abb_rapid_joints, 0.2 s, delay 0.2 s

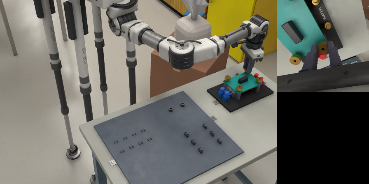R joints 10 92 -85 88 92 -95 -162, 705 320 83, 0 0 -100, -87 50 0, 23. Torso joints 664. Base. Camera 1258 -885 1038, -54 52 -66, 70 72 0
MoveAbsJ [9.6,92.3,-85.1,88.2,92.1,-94.7,-161.6], vmax, fine, tool0;
g_MoveTo 23.1;
Set_torso [664.3];
Set_base [0.0,0.0,0.0];

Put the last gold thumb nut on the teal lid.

MoveAbsJ [9.8,92.7,-85.5,88.5,92.4,-94.4,-110.0], vmax, fine, tool0;
g_MoveTo 19.1;
Set_base [-0.1,0.0,0.0];
